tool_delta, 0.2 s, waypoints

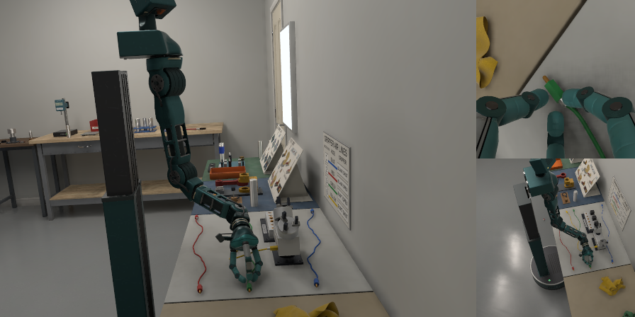R -2 616 1157, 9 77 -63, -11 64 76, 18, tips 0 -18 152, 15 9 153, -15 9 152. Base. Camera 646, -1 20 98, 100 6 0

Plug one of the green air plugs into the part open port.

R501506513500501501501t500500500i500500501m500500500 B500500500
